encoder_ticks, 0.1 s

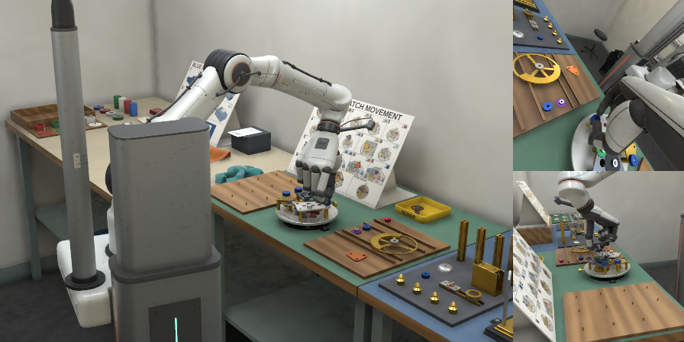R joints 72 45 70 -58 122 114, 156 -554 78, -1 0 -100, -70 71 1, 5, tips 25 47 155, 26 83 157, 9 62 94, -14 60 84, -31 58 76. Torso joints 519. Base. Camera -1591 372 872, 87 -36 -34, -38 -92 0
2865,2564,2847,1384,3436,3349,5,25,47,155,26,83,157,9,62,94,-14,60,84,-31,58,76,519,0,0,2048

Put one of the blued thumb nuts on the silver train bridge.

2865,2559,2846,1378,3446,3341,0,25,51,153,26,79,155,9,62,94,-14,60,84,-30,58,76,519,0,0,2048
